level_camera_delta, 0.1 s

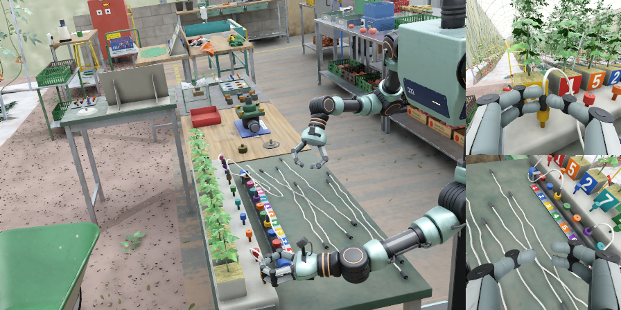R 173 705 1449, -37 74 -57, -92 -20 34, 20, tips 0 -19 130, 12 18 130, -12 18 131. L -17 737 969, -97 7 23, 23 3 97, 6, tips 0 12 128, 12 -9 130, -12 -12 130. Base. Camera 843, -5 40 92, 99 12 0

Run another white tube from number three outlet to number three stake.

R500500500t500500500i500500500m500500500 L501499500500500500517t500507501i500490500m500492501 B500500500
